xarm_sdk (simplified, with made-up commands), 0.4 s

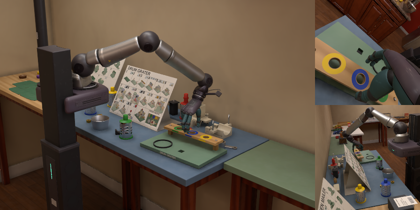R 376 -434 978, 0 0 -100, -100 -6 0, 77, tips 15 1 124, 24 93 126, 6 92 125, -10 40 66, -22 39 59. Base. Camera -1103 -1706 1759, 66 68 -32, 72 -70 0
arm.set_servo_cartesian([375.6, -434.0, 978.2, -179.9, -0.1, -86.4])
arm.set_gripper_position(681)
arm.move_thumb(15.3, 0.6, 124.3)
arm.move_index(23.6, 92.7, 125.5)
arm.move_middle(6.5, 92.4, 125.2)
arm.move_ring(-9.8, 40.2, 66.1)
arm.move_little(-21.6, 38.7, 59.1)
base.move(0.0, 0.0, 0.0)

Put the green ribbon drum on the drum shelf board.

arm.set_servo_cartesian([375.5, -433.7, 990.3, -180.0, -0.1, -86.4])
arm.set_gripper_position(678)
arm.move_thumb(15.3, 0.4, 124.4)
arm.move_index(23.5, 93.3, 125.4)
arm.move_middle(6.5, 92.3, 125.3)
arm.move_ring(-9.9, 39.8, 65.9)
arm.move_little(-21.3, 38.6, 59.2)
